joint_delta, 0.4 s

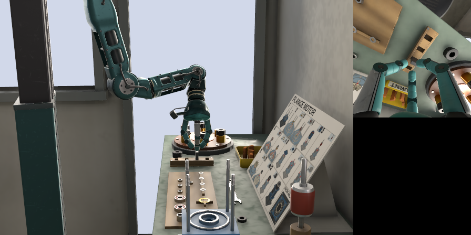R joints -10 7 93 -40 -113 -78, 398 -12 76, 0 0 -100, 25 97 0, 23, tips 0 -20 152, 17 10 153, -17 10 153. Torso joints 777. Camera -9 -1375 505, 23 95 -23, 97 -24 -2

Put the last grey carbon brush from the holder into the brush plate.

R500499471507522519499t500500501i500500500m500500500
